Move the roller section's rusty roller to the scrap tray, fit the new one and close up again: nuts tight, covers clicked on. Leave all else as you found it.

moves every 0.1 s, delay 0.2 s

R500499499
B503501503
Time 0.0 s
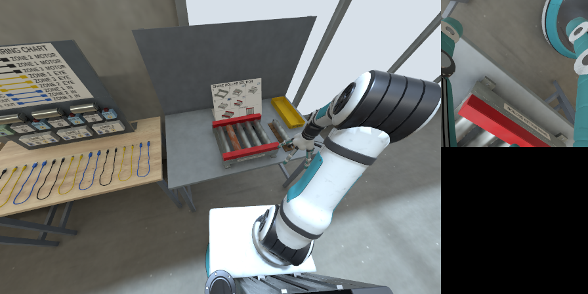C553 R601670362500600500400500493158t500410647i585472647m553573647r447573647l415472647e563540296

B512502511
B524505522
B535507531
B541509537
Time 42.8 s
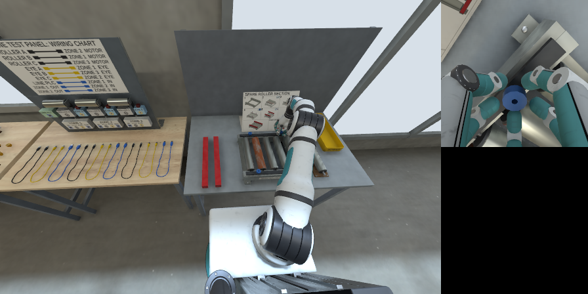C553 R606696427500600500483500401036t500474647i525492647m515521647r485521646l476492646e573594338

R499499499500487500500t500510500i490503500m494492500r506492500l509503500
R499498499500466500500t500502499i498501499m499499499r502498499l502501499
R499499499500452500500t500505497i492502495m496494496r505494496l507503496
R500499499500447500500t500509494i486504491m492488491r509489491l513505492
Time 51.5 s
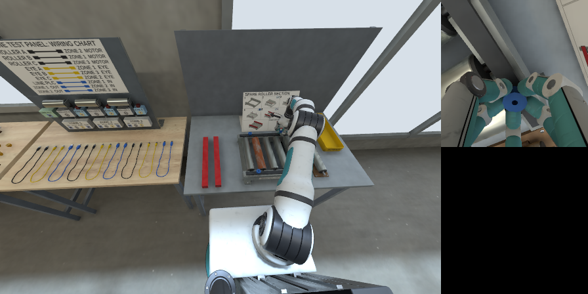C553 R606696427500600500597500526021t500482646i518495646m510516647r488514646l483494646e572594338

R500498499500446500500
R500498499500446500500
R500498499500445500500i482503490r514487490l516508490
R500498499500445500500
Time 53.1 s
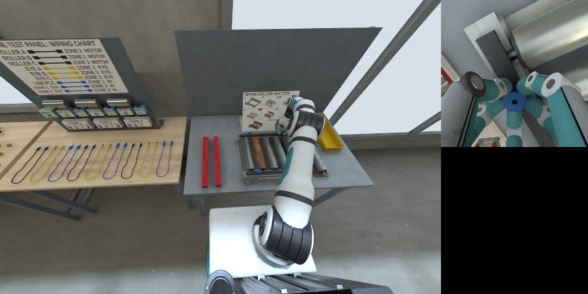C553 R606695427500600500409500458021t500482646i518494646m511515647r489515646l483494646e572594338

R499498499501457500500
R499498498501478500500t500513493i482505489m488485490r513487490
hold
hold
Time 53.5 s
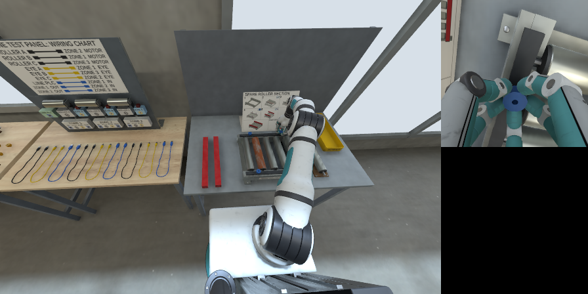C553 R606695427500600500447500415021t500482646i518494646m511515647r489515646l483494646e572594338

Rt500510495i486504492m491488492r510490492l512505493
Rt500503499i495501498m497496498r503497498l504502498
Rt500499500i501500500m500501500r500501500l499500500
R500499499500504500500
R500499499500522500500m500501500r500501500
R500499499500542500500t500500499i500500499m500500499l500500499
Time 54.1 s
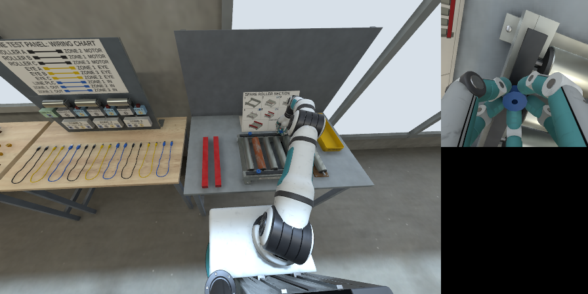C553 R606695427500600500448500415024t500480647i519494647m512517647r488516647l481494647e572593338

R499499499500552500500t500497499i503499499m501502499r498502499l498499499
R499499499500554500500t500494500i506498500m503505500r496504500l494497500
R500499499500555500500i506499500m503504500
R500499499500555500500i503499500
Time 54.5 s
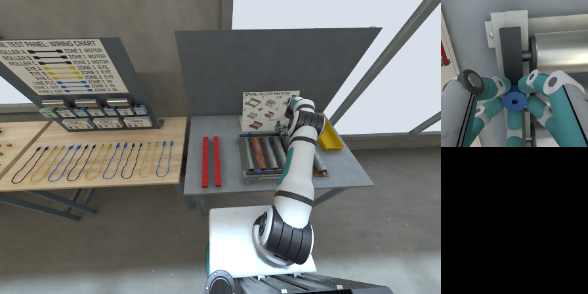C553 R606695427500600500408500460028t500478646i521493646m513518646r487517646l480493646e572594338

R500499499500555500500i501500500l499500500
R500498499500555500500r500501500
R500498499500554500500
R499499498500554500500
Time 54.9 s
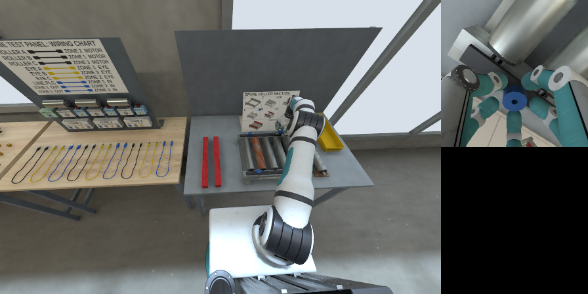C553 R606695427500600500404500529036t500474647i525492646m515521647r484521647l475491646e572594338

R499499498500554500500
R500499499501555500500
R500499499501555500500
R500499499500554500500
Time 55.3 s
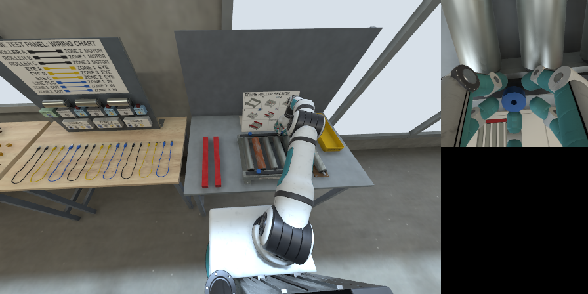C553 R606695427500600500463500593036t500474647i525492646m515521647r485521647l475492646e572593338

R500499499500554500500
R499499499500555500500
R499498499501555500500
R500498499501554500500
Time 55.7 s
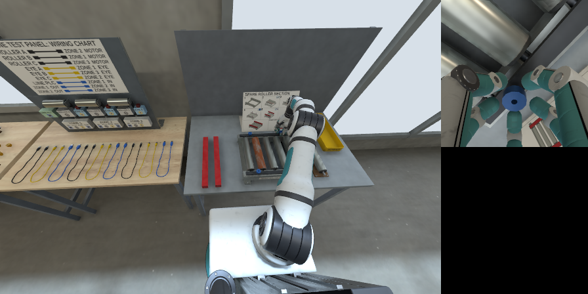C553 R606695427501600500532500595036t500474647i525492646m515521647r485521647l475492646e572594338

R500499499500554501500
R500500498500548501500
R500499499500528500500
hold
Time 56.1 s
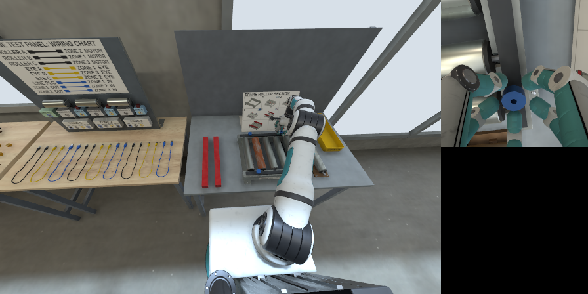C553 R606695427500600500594500535036t500474647i525492646m515521647r485521647l475492646e573594338

R499499499500501500500
hold
Rt500503500i498500500m499498500r502498500l502501500
Rt500506500i495501500m497495500r504495500l505502500
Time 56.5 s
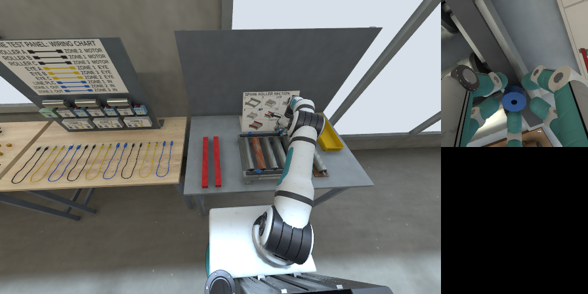C553 R606695427500600500598500519036t500474647i525492646m515521647r485521647l475492646e573594338

R500498499500494500500t500509500i492503500m495493500r505492500l508503500
R500498499500474500500t500505500i490503500m495494500r503495500l510503500
R500499498501455500500t500505500i496502500r504495500l505501500
R500499498501446500500t500502499i499500500m499498499r502498499l502501499
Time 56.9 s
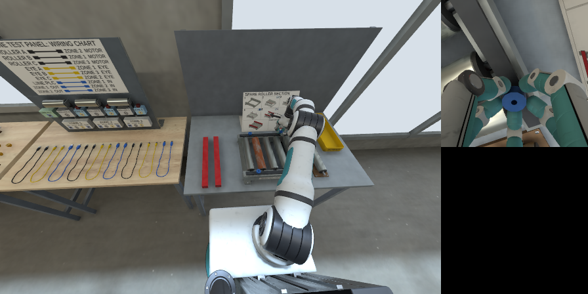C553 R606695427500600500596500527024t500480647i520494647m512517647r488516647l480494647e572594338

R500500499500445500500t500507497i493502496m495492495r507492495l508503495
R500500499500446499500t500511494i486504492m491486491r510487491l515506491
R500499499500446499500t500515492i482506489m488483489r513483488l519507489
R499499499500445500500m488484489r512484488
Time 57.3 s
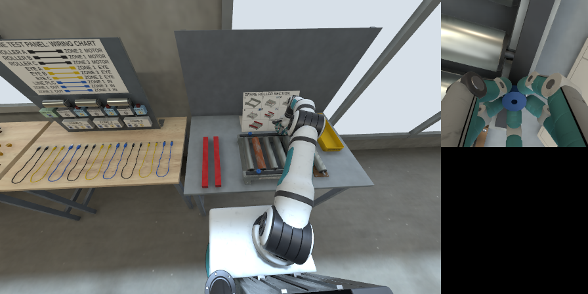C553 R606695427500600500541500591022t500481647i518494647m511515647r488515647l482494647e573593338

R500499499500445500500m488485489
R500499499500446500500
R500498499500446500500l518506489
R500498499500445500500
